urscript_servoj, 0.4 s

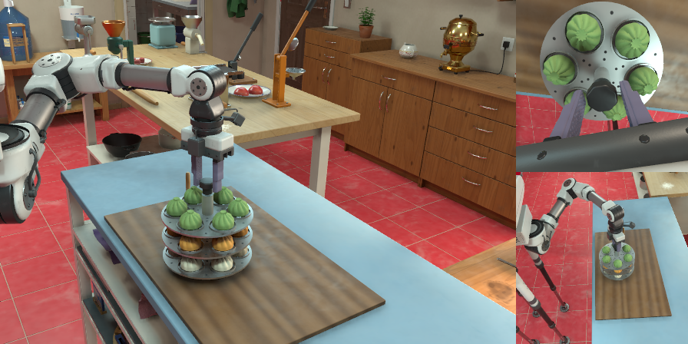R joints -57 109 78 116 67 92 -78, 653 -40 215, 0 -1 -100, 27 -96 1, 45. Torso joints 658. Base. Camera 68 -922 706, 58 71 -40, 78 -62 4
servoj([-0.9882, 1.9028, 1.3608, 2.0237, 1.1770, 1.5990, -1.3549])
rq_move(150)
set_torso([0.658])
set_base([0.000, 0.000, 0.0000])

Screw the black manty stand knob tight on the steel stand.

servoj([-0.9915, 1.9206, 1.3745, 2.0219, 1.1638, 1.5802, -2.3273])
set_base([0.000, 0.000, 0.0001])
